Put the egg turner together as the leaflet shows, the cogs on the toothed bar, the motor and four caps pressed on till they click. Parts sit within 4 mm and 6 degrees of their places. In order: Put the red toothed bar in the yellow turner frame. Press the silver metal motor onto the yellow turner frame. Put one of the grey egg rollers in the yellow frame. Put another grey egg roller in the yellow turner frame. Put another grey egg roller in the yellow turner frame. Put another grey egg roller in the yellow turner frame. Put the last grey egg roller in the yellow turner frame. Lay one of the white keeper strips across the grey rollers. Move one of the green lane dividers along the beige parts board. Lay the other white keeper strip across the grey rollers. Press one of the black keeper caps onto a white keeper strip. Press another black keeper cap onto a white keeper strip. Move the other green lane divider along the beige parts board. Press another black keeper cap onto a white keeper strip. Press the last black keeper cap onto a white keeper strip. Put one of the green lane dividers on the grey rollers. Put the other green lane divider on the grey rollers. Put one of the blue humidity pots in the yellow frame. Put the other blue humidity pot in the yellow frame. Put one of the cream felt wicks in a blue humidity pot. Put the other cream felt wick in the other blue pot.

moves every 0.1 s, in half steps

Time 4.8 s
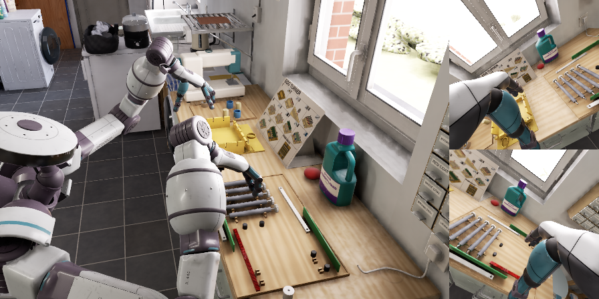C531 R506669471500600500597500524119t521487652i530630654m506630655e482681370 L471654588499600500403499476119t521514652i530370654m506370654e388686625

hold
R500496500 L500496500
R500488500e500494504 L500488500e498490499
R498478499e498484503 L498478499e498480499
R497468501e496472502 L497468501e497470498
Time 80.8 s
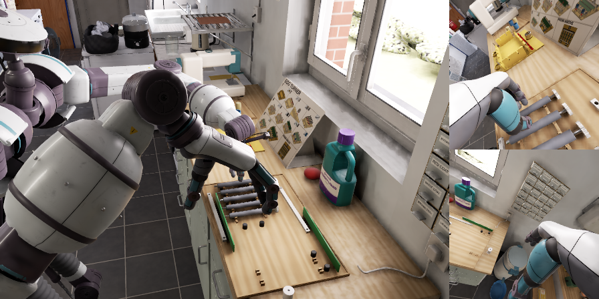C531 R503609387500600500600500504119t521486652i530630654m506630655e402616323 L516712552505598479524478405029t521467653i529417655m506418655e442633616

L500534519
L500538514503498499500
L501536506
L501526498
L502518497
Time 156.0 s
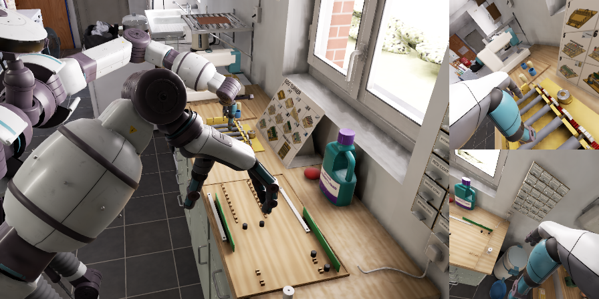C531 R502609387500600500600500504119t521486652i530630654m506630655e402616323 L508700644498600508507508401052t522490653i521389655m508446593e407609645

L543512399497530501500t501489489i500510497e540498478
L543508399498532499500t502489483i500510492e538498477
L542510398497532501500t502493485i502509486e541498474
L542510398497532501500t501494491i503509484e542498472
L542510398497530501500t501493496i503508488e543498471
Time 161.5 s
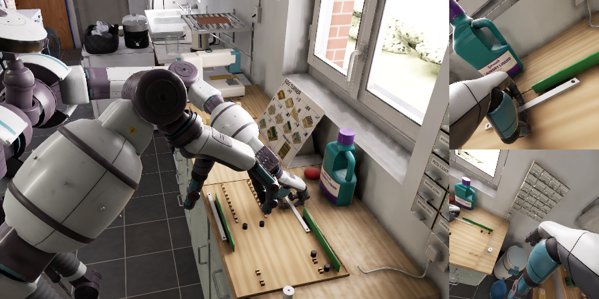C531 R502609387500600500600500504119t521486652i530630654m506630655e402616323 L565728522501600499405500468008t524462633i526422634m508446593e461625585

hold
Li500500501
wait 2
Li499499501
Li499499501
L498500499502500501500
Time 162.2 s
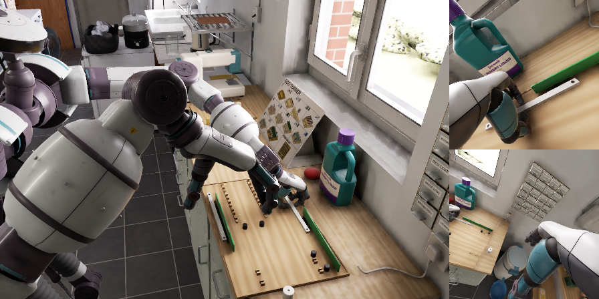C531 R502609387500600500600500504119t521486652i530630654m506630655e402616323 L565728522500600499405500468008t524462633i526422635m508446593e461625585

Lt500497500i500503500
Lt501495500i501505500
L500500500i501505500
Lt500497500i500505500
Lt500498500i500502500
Lt500497498i500504498m500500498
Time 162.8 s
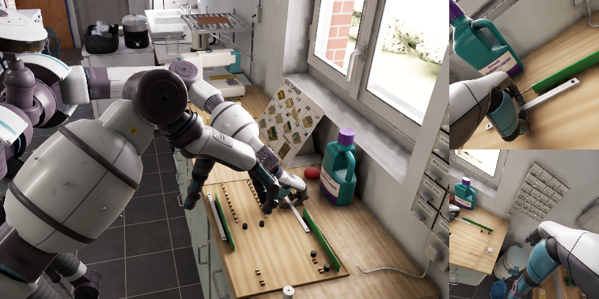C531 R503609387500600500600500504119t521486652i530630654m506630655e402616323 L565728522500600500405500468001t524458633i527427636m508446593e461625585

Lt501492496i502509495m500501496
Lt502487493i503513492
Lm500500496
Lt501487494i502514493m500500496
Lm500500496
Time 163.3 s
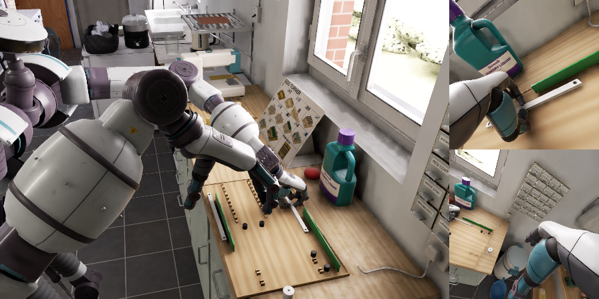C531 R503609387500600500600500504119t521486652i530630654m506630655e402616323 L565728522500600500405500468000t524457632i527427635m508446587e461625585

Lt502487494m500500496
Lm500500496
L500494500
L500484500m500500496
L500464504
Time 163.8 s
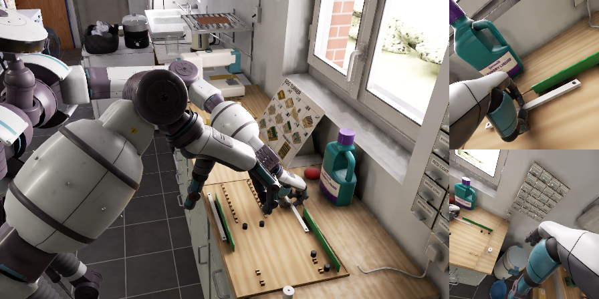C531 R503609387500600500600500504119t521486652i530630654m506630655e402616323 L565726522500600500405500468000t524457632i527428636m509446582e461624585

L496442514
L487438539m500498499e482458543
L475454572e470460564
L469472599e461472579
L466482609e452482586
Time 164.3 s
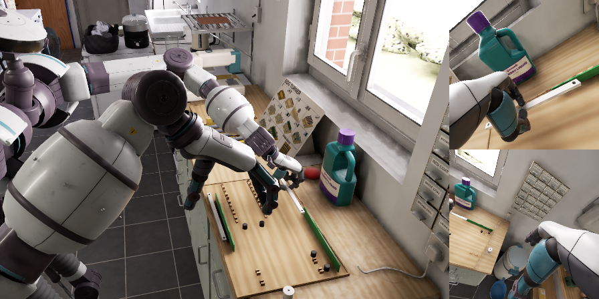C531 R502609387500600501600500504119t521486652i530630654m506630655e401616323 L561714535500600500405501468000t524457632i527428636m508444579e455616598

L467482610e446482584
L468482608e445482578
L467484607e444486576
L466484604e442488572
L468482605e437488569
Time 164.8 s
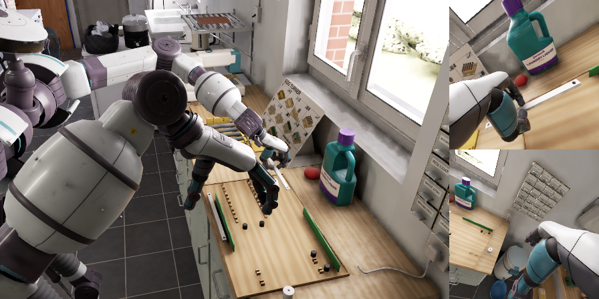C531 R503609387500600501600500504119t521486652i530630654m506630655e402616323 L552710563500600500405500468000t524457632i527428636m508444579e440612619

L467480607e438488562
L466484609e435490560
L465486606e434494558
L469480606502502501500e435492553
L467482607e435492549
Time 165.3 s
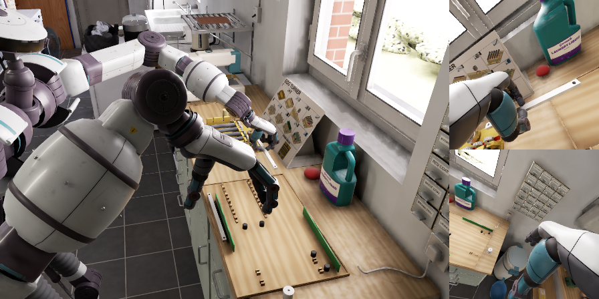C531 R503609387500600501600500504119t521486652i530630654m506630655e401616323 L543705591500600500405500469000t524457632i527428636m508444579e423609635

L467482607i503515492m500500499
L467478607
L465484606
L467482607e437498535
L469482606e440496530
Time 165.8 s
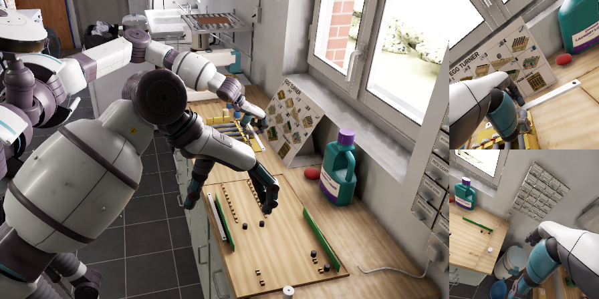C531 R502609387500600501600500504119t521486652i530630654m506630655e401616323 L534701618500600501405500469000t524457633i527428636m509444578e406609646

L469482606e442496527
L467482607
L465482606
L466492604
L470512602
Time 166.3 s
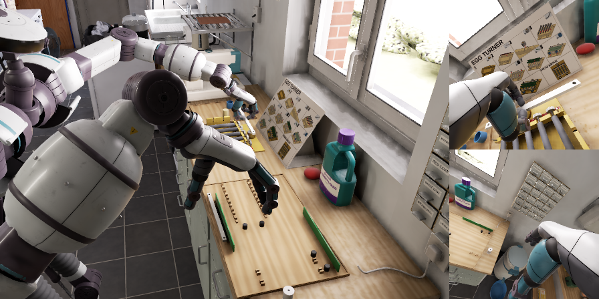C531 R502609387500600501600500504119t521486652i530630654m506630655e401616323 L525696646500600501405500469000t524457633i527428636m509444578e391610652

L475538584e476510508
L485560552500500500500e494508501
L495562523
L498550506
L500526500
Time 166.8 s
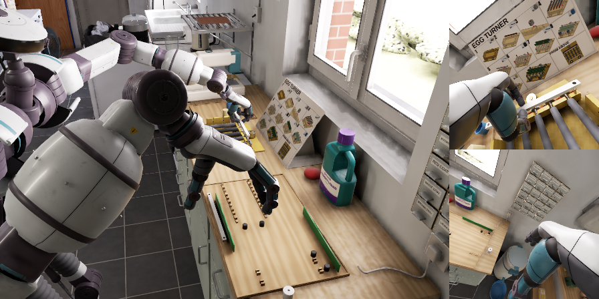C531 R503609387500600500600500504119t521486652i530630654m506630655e401616323 L522709658499600500405499469000t524457633i527428636m509444578e390613653

L498510499
hold
hold
hold
hold
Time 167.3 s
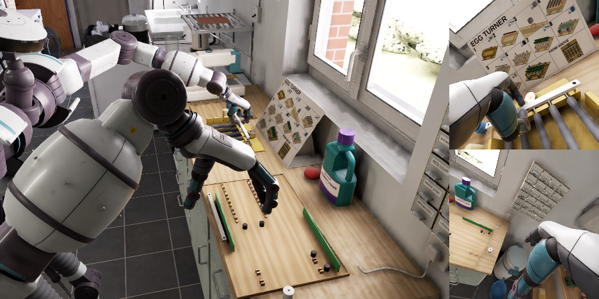C531 R502609387500600500600500504119t521486652i530630654m506630655e401616323 L521710658500600500405500469000t524457633i527428636m509444578e390614653

hold
hold
hold
L500500500499500497500
L500504500500500496500
L497508501500498493500
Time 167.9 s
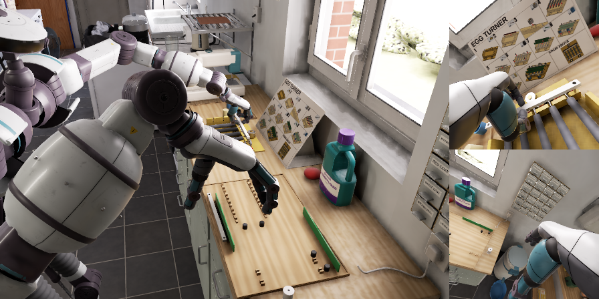C531 R503609387500600500600500504119t521486652i530630654m506630655e401616323 L522710658501600501405501469000t524457633i527428636m509444578e389614653

L498510499499496490500
L497510501498496492500
L500510500
L500510500499500497500
L501512498
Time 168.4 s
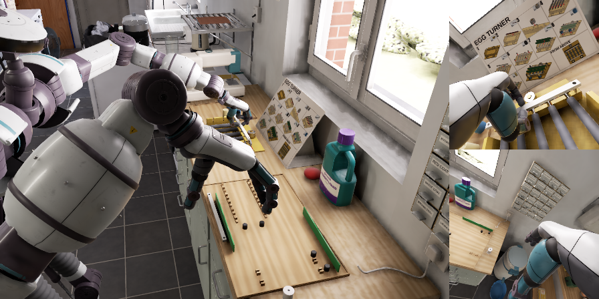C531 R502609387500600500600500504119t521486652i530630654m506630655e401616323 L522713658506600500406506467000t524457633i527428636m509444578e388615653

L500512500
L502510501
L500512500
L500512500
L500512500
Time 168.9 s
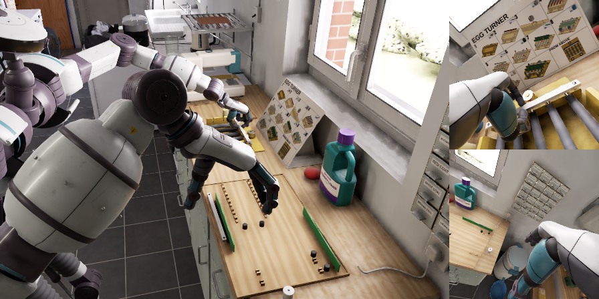C531 R503609387500600500600500504119t521486652i530630654m506630655e401616323 L522716658507600500406506467000t524457633i527428636m509444578e389616653

L500510500
L500510500
L500508500
L500506500
hold
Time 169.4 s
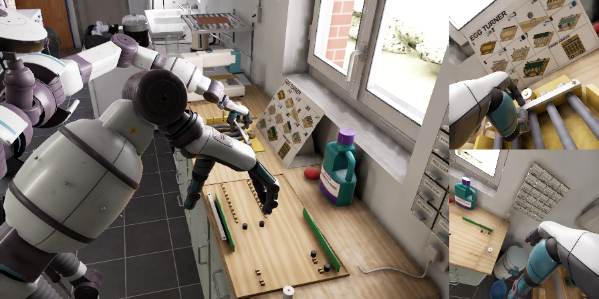C531 R503609387500600500600500504119t521486652i530630654m506630655e401616323 L522718658507600500406506467000t524457633i527428636m509444578e389617653

hold
hold
Lt502487495i503515491
Lt501493498i501508496
Lt500500499i500501500
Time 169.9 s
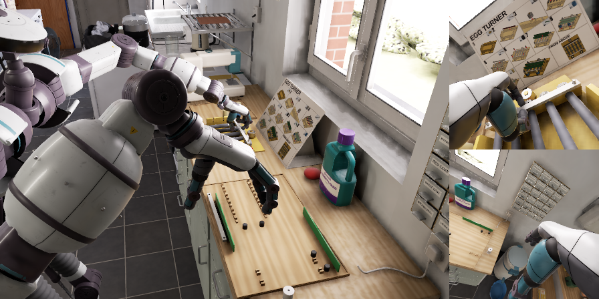C531 R503609387500600500600500504119t521486652i530630654m506630655e401616323 L522718658507600500406507467000t524457633i527428636m509444578e389617653

Lt500501500i500499500
hold
Lt500501500i500498500
hold
Lt500504499i499495500
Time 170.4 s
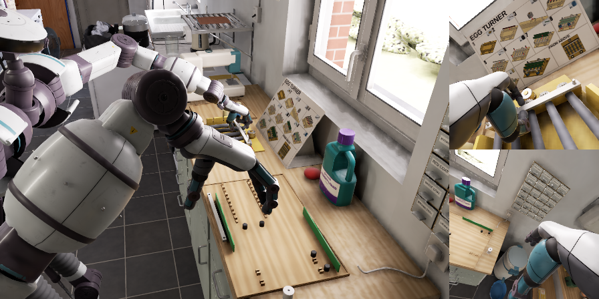C531 R502609387500600500600500504119t521486652i530630654m506630655e401616323 L522718658507600500406507467003t524459633i527426635m509444578e389617653

Lt500505499i499494500
Lt500503500
Lt500500501i499496501
hold
Li500499501
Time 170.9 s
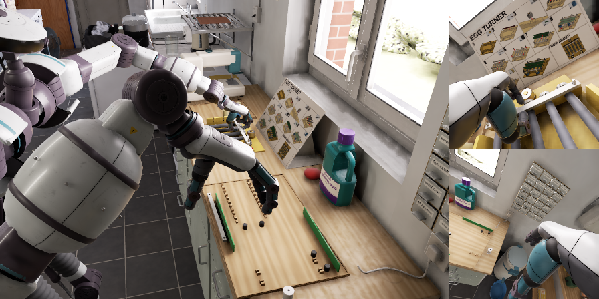C531 R503609387500600500600500504119t521486652i530630654m506630655e401616323 L522718658507600500406506467010t524462633i526420635m509444578e389617653

hold
Lt500499499i500501500
hold
L500496500i500501500
L500488500i500501500
L500474500m500501502
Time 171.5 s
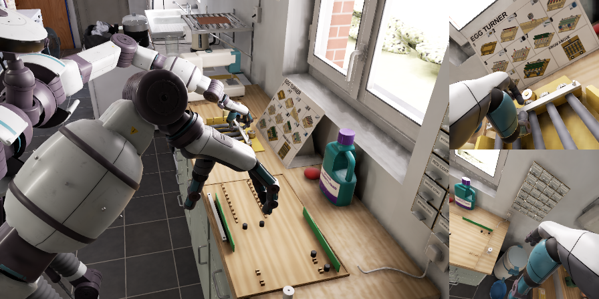C531 R503609387500600500600500504119t521486652i530630654m506630655e401616323 L522717658507600500406506467008t524461632i526421636m509444578e389617653

L500458500t500501501m500501507
L500454500e488484504
L500464500m500500507
L500482500m500500507
L500494500m500500507
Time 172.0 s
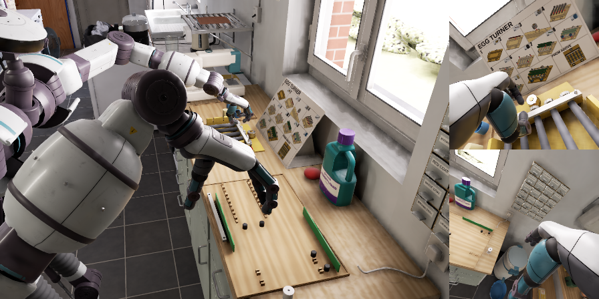C531 R502609387500600501600500504119t521486652i530630654m506630655e401616323 L521709658507600500406506467008t524462633i526421636m509446589e386614654

hold
hold
Lm500500501
Lt501501501i500499502m500500501
Lt501508510i499488512m499499514
Lt501527519i498471519m498488538
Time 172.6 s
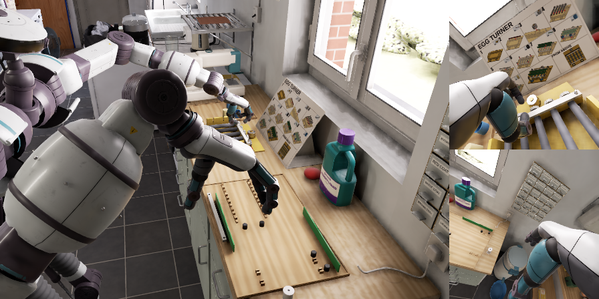C531 R503609387500600500600500504119t521486652i530630654m506630655e401616323 L522709658507600500406506467017t525467640i525413645m508446601e386614654

Lt499539518i501457514m497454556
Lt499538509i505465505m498429545
Lt498526500i506482499m499438521
Lt498513498i504493499m500469504
Li501497499m500489499
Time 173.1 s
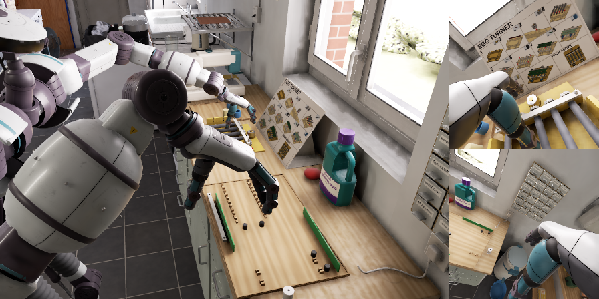C531 R503609387500600500600500504119t521486652i530630654m506630655e401616323 L522709658507600500406506467119t522513652i530371654m505373655e386614654

hold
hold
hold
L499488497t500497501i500507501m500504500
L498478492t500494501i500511501m500508500
L495468471t500491501i500512501m500511500
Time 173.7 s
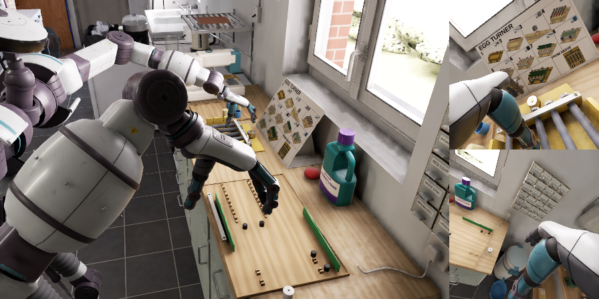C531 R503609387500600500600500504119t521486652i530630654m506630655e401616323 L522706657507600500406507467114t522511653i530377655m505374654e385614654

L490468446502502501500t500490500i500511500m500511500
L487476418t499490500i500510500m500511500
L485488398501504503500t499490500i500511500m500511500e497492501
L483496389t500489500i500510500m500511500e506494499
L483496387499504502500t500489500i500511500m500511500e512494496
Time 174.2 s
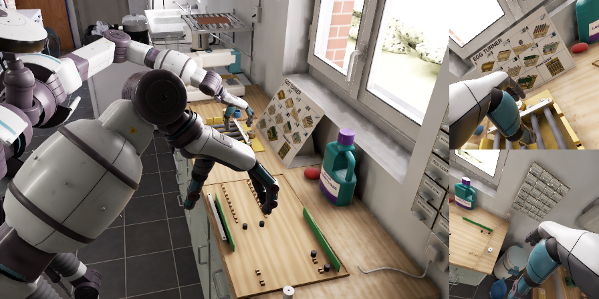C531 R502609387500600500600500504119t521486652i530630654m506630655e402616323 L518701636506600501405506469081t521494653i530395655m505392654e383613655

L482498388t500489500i500511500m500511500e515496495
L483494389499504502500t500489500i500511500m500511500e520494494
L479500389500504504500t500490500i500511500m500511500e530496491
L482494388t500490500i500511500m500511500e534494488
L484492388499502502500t500491500i500511500m500511500e538492486
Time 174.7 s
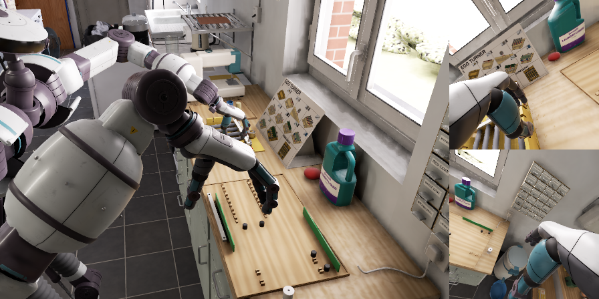C531 R503609387500600500600500504119t521486652i530630654m506630655e402616323 L514700607505600501404505472047t521478653i530412655m505409654e389611653

L482498388498504503500t500490500i500511500m500511500e540496486
L482496388t500490500i500506500m500511500e544494483
L482498388501504503500t500489500i500505500m500505500e556494476
L484494388t500494500i500501500m500501500e561492472
L482496388501504503500t501495499i500506499m500502500e562492471
